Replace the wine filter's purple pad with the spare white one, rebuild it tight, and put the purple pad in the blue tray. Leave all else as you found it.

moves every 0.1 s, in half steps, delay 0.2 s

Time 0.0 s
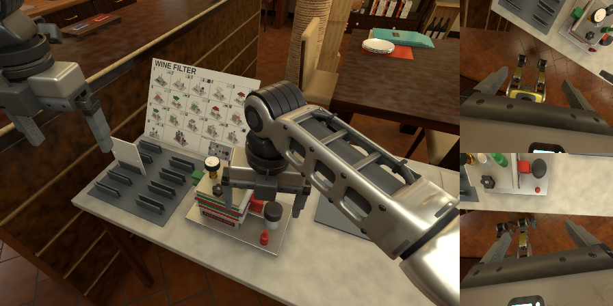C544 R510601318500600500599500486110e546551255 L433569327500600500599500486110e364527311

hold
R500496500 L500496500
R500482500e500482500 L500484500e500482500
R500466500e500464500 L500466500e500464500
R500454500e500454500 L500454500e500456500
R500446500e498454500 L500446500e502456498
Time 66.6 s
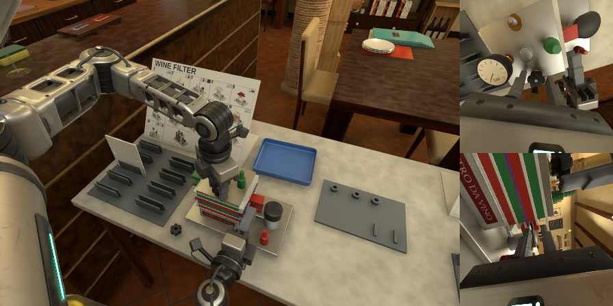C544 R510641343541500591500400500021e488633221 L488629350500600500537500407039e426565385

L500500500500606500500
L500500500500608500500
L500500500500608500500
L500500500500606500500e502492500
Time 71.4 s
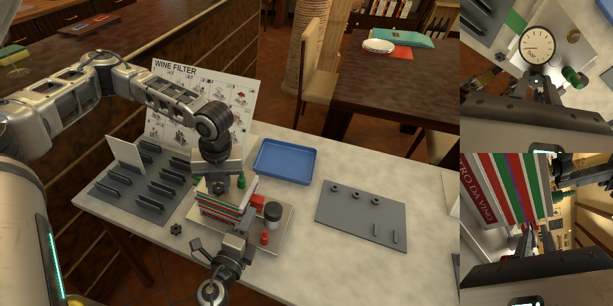C544 R510641343541500591500400500021e488633221 L488629350500600500597500526029e425568385

L500500498500460500500
hold
hold
L500500498498500500511
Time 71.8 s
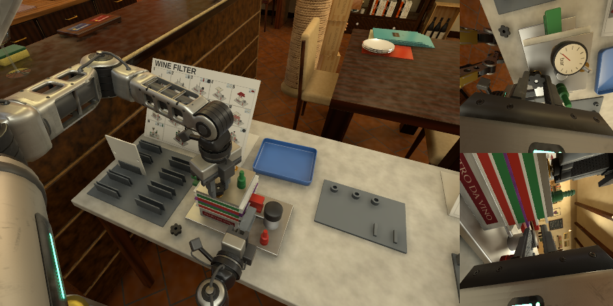C544 R510641343541500591500400500021e488633221 L488629350500600500573500568029e425568385

hold
hold
hold
L500500502500508500500
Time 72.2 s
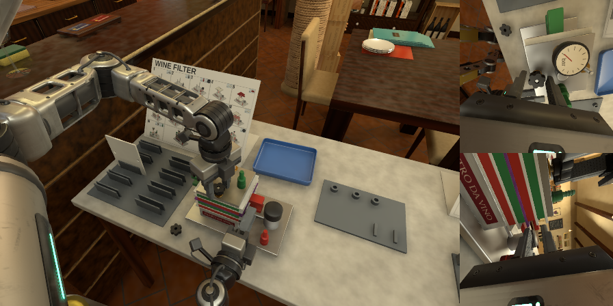C544 R510641343541500591500400500021e488633221 L488629350500600499573500568040e425568385

L500500500500546500500
L500500500500586500500
L500500500500604500500e504490500
L500500500500606500500
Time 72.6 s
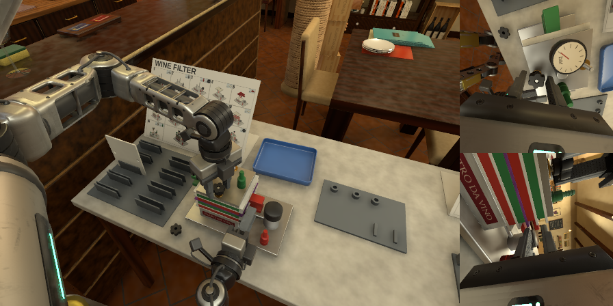C544 R510641343541500591500400500021e488633221 L488629350500600499587500549040e425568385

L500498500500606500500
L500500500500606500500
L502500500500608500500e504494500
L500500500500608500500
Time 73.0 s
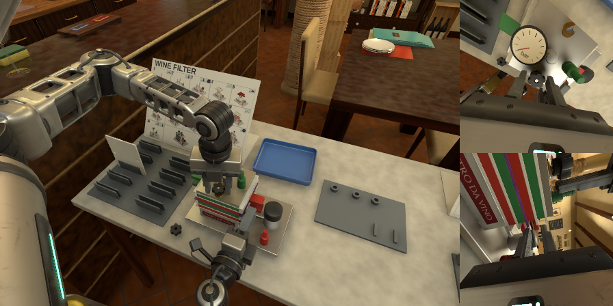C544 R510641343541500591500400500021e488633221 L488629350500600500596500472040e426567385

L500500500500606500500
L500500500500606500500e502494500
L500500500500606500500
L500500500500606500500
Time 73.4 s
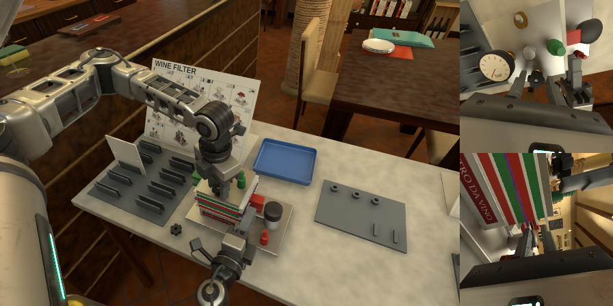C544 R510641343541500591500400500021e488633221 L488629350500600500546500411040e426565385

L498500500500608500500e500494500
L500500500500608500500
L500500500500606500500
L500500500500606500500e502492500
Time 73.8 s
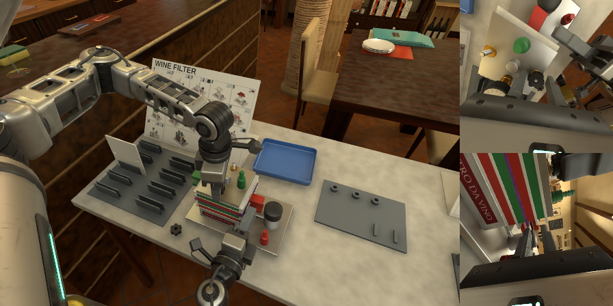C544 R510641343541500591500400500021e488633221 L488629350500600500468500405040e426564385

L500500500500608500500
L502498500500608500500
L500500500500606500500
L500500500500606500500e502492500
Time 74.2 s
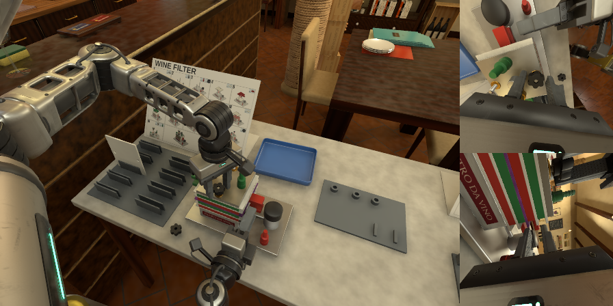C544 R510641343541500591500400500021e488633221 L488629350500600500409500458040e426563385

L500500500500606500500
L500500500500608500500
L500500500500608500500
L500500502500606500500
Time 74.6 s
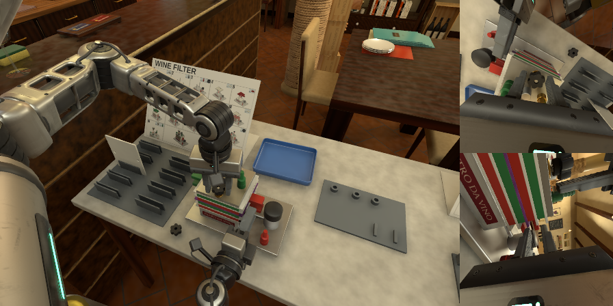C544 R510641343541500591500400500021e488633221 L488629350500600500407500536040e426562385

L500500500500606500500e502492500
L500500500500600500500
L500500500500562500500
L500500500500522500500
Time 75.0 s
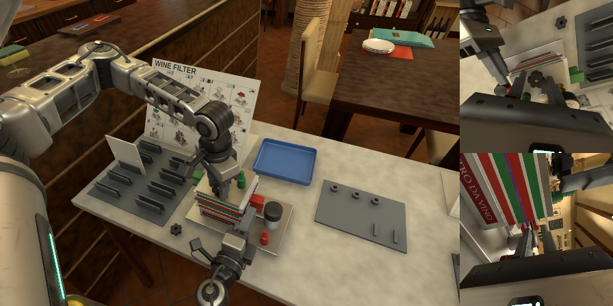C544 R510641343541500591500400500021e488633221 L488629350500600500461500592040e427562385

hold
L500500500500500500460
hold
hold
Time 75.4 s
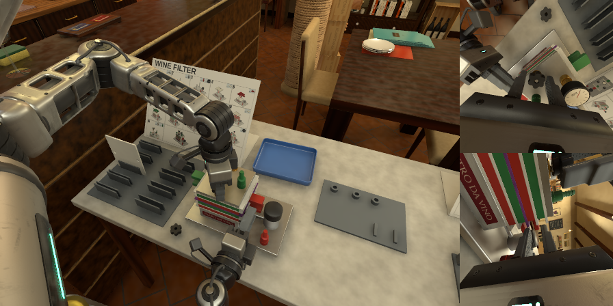C544 R510641343541500591500400500021e488633221 L488629350500600500479500598039e427562385

hold
L500500500500492500500
L500500500500456500500
L500500498500418500500
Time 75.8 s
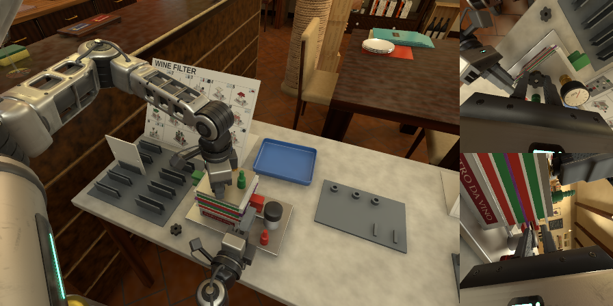C544 R510641343541500591500400500021e488633221 L488629350500600500476500597029e427562385

L500498498500400500500e500502500
L500498500500396500500
L500498500500396500500e500498500
L500498500500396500500
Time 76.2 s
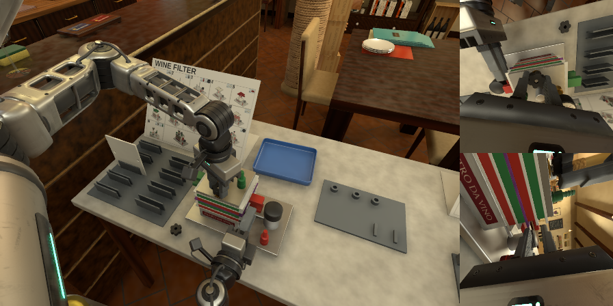C544 R510641343541500591500400500021e488633221 L488629350500600500420500560029e426563385

L500498500500396500500
L500498500500396500500
L500496500500396500500e500498500
L500496500500396500500
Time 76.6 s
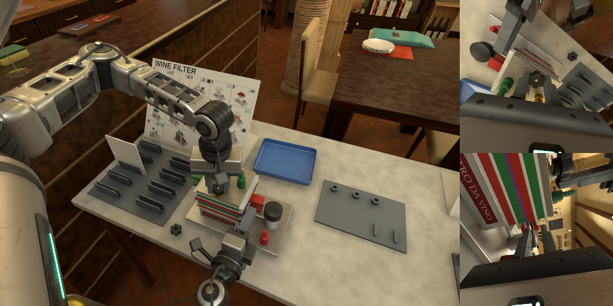C544 R510641343541500591500400500021e488633221 L488629350500600500401500486029e426563385

L500496500500398500500
L500496500500398500500
L500496500500396500500
L500496500500396500500e500498500
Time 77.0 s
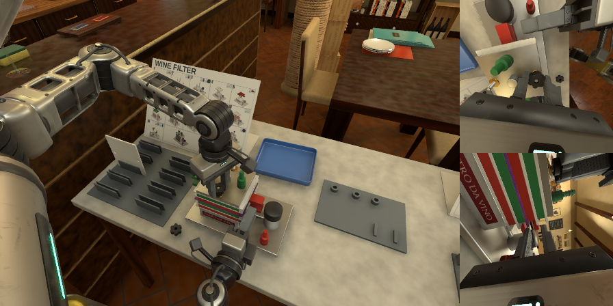C544 R510641343541500591500400500021e488633221 L488629350500600500439500421029e426564385

L500494500500396500500
L500494498500396500500
L500494498500396500500
L500494498500396502500e502500500
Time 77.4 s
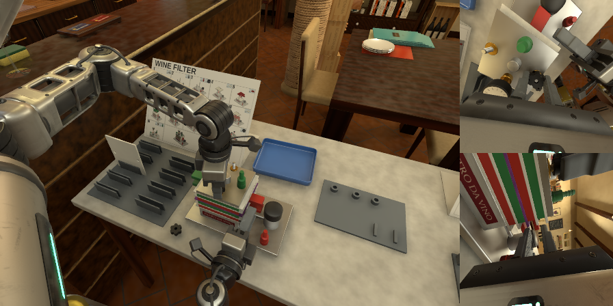C544 R510641343541500591500400500021e488633221 L488629350500600500513500401029e426565385

L500494498500396502500
L500494498500396500500
L500494498500396500500e500500500
L500492498500396500500
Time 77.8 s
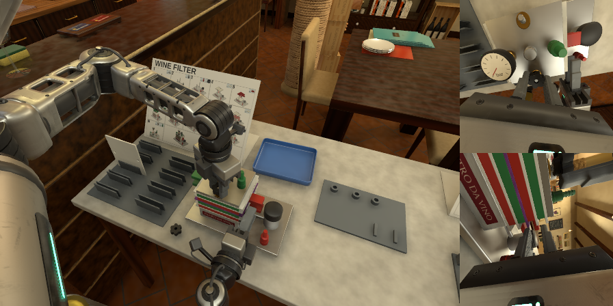C544 R510641343541500591500400500021e488633221 L488629350500600500579500439029e425566385

L500492498500398500500
L498494498500404502500e502500500
L498502500498440500500
L500502500500478500500
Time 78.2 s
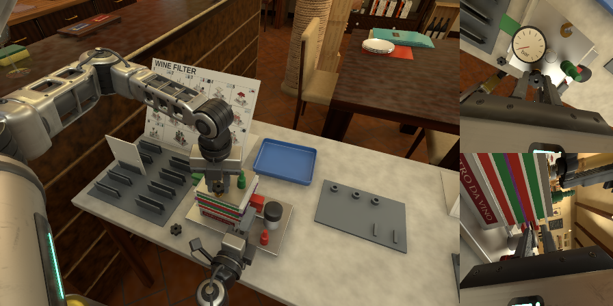C544 R510641343541500591500400500021e488633221 L488627350500600500600500510029e426566385

hold
hold
hold
hold
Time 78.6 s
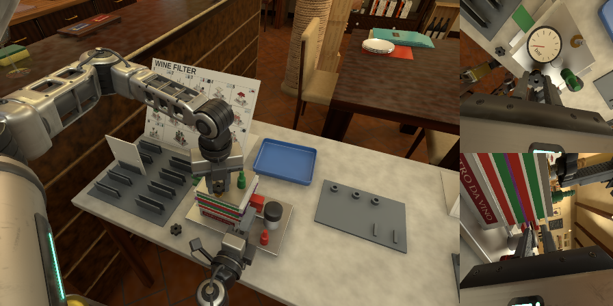C544 R510641343541500591500400500021e488633221 L488628350500600500598500519029e426566385

hold
L500502500
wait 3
L500478500
L498458498498502500500
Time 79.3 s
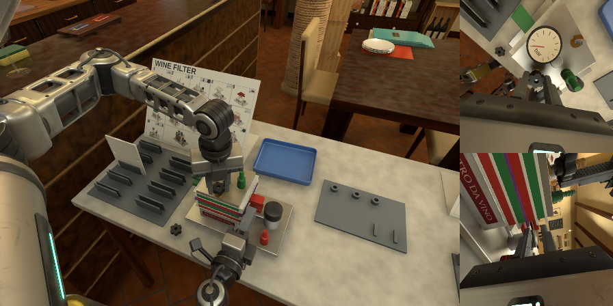C544 R510641343541500591500400500021e488633221 L488628350500600500598500519029e426566385

L492462490498508500500
L483482479498516498500
L475508471496524498500
L469532465496530500500
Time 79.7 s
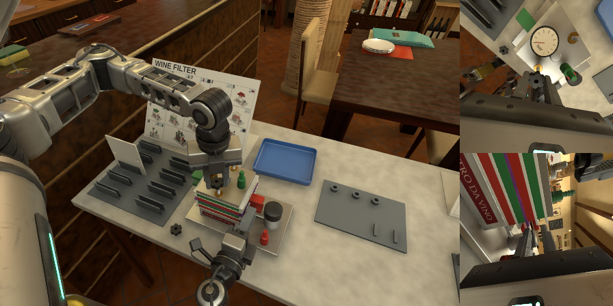C544 R510641343541500591500400500021e488633221 L487621348501600499599499513029e424564385

L463564467496538500500
L461588471498542500500e484530501
L459604475500542500500
L461608477502540500500
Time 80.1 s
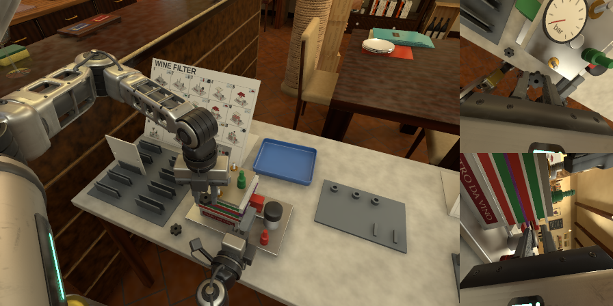C544 R510641343541500591500400500021e488633221 L479634341500600497599500486029e421569385

L467600481504532500500
L478584487504524498500
L488564492502514498500
L494546496502506500500
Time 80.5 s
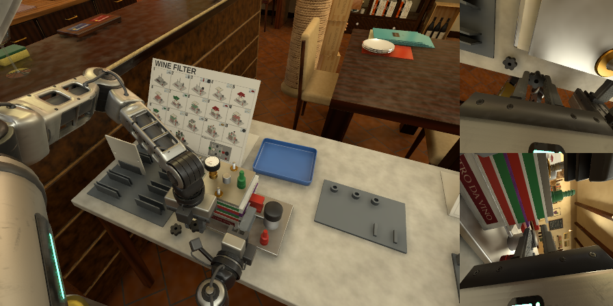C544 R510641343541500591500400500021e488633221 L472656337500600499592500462029e421579384

L498536498
L500532500e508510496
L500520500
hold
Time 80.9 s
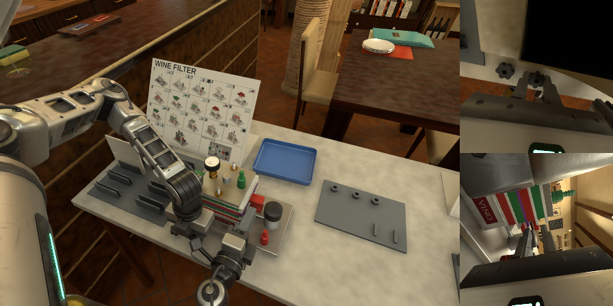C544 R510641343541500591500400500021e488633221 L471665336500600500591500459029e422583382

hold
L500502500500500500513
hold
hold
hold
